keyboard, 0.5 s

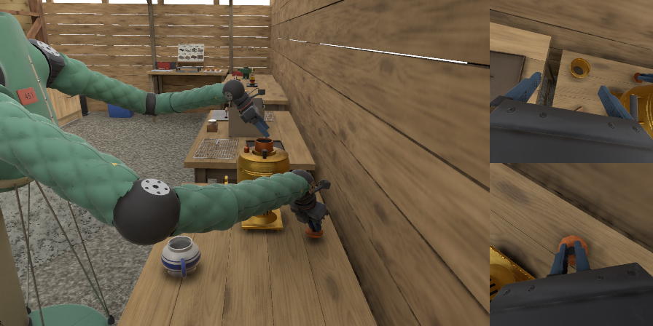R 236 583 976, 36 87 35, 70 0 -72, 14. L 92 369 1366, 64 77 -3, -5 0 -100, 110. Base. Camera 628, 0 35 94, 100 -1 0

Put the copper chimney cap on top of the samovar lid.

R> d4 r109 w4 e4 x14
